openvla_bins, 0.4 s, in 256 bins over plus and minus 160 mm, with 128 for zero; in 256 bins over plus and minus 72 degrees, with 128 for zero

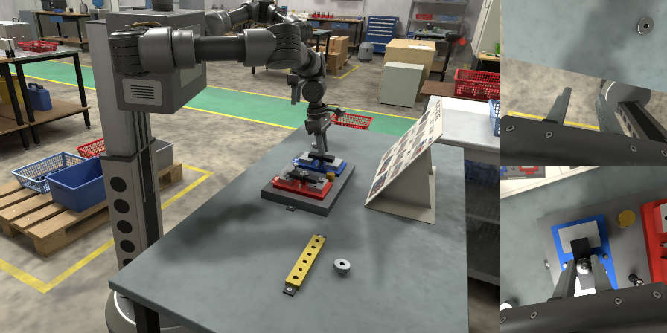R 251 -56 1235, 20 93 31, -47 37 -80, 25. L 200 -290 1577, -3 90 43, -47 37 -80, 40. Base. Camera 1422, 3 -90 -44

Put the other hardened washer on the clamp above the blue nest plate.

128 131 130 128 128 128 0 128 128 128 128 128 128 94 128 128 128
